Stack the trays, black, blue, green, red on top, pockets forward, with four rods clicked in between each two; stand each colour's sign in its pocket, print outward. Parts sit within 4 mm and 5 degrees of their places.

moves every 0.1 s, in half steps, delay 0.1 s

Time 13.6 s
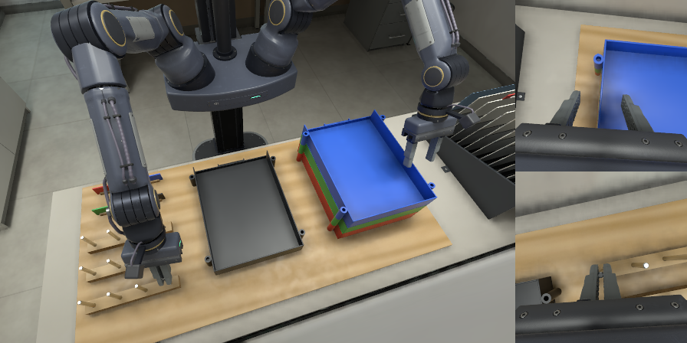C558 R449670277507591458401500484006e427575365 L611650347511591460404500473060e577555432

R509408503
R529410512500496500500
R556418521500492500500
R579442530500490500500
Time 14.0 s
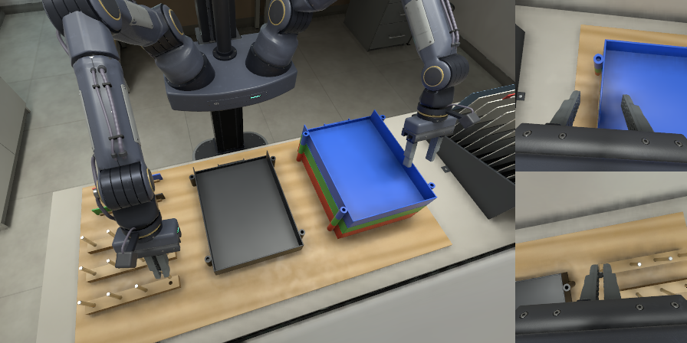C558 R454652278508591458402500482006e427566370 L611650347511591460404500473060e577555432

R593462533500488500500
R597478535500486500500
R601488537500486500500
R602498539502486499500
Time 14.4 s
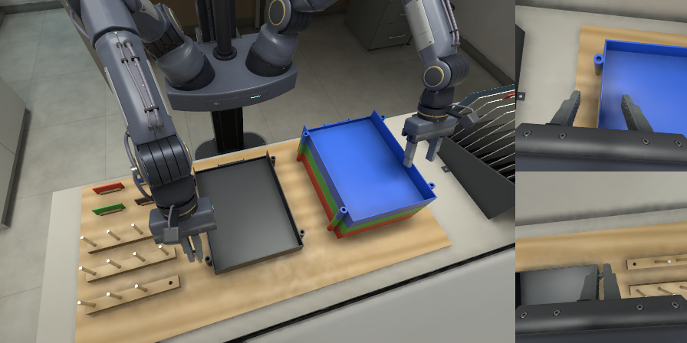C558 R476645286512591459404500472006e436560375 L611650347511591460404500473060e577555432

R602504539502484499500e539506498
R601510537500484500500e540510495
R601514537499484498500e546514497
R602516536499484498500e551516498
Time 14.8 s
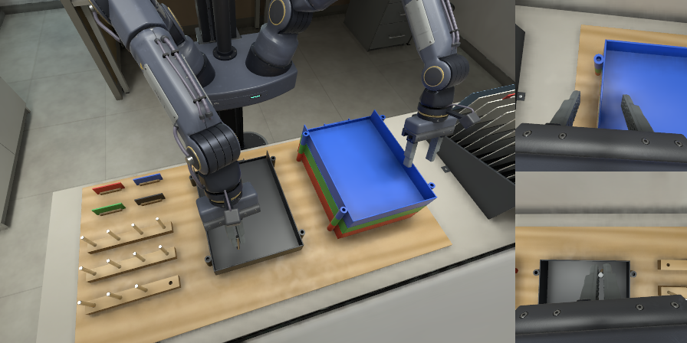C558 R495646293516591461407500463006e442561375 L611650347511591460404500473060e577555432

R598518537500486500500
R598520537500486500500
R597524535500488500500
R588524533499490498500
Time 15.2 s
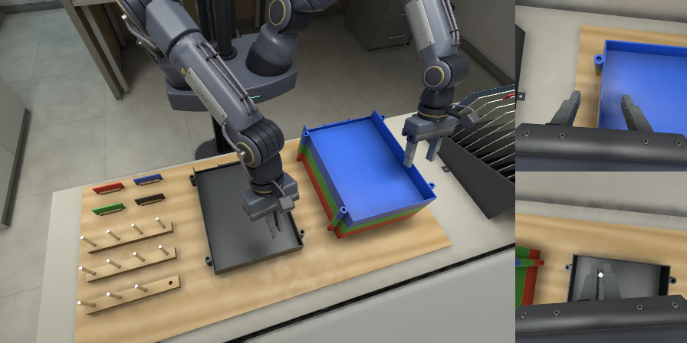C558 R516651300520591463412500453006e454564375 L611650347511591460404500473060e577555432

R580526531499492498500
R564524525499494498500
R548522519500496500500
R526520511
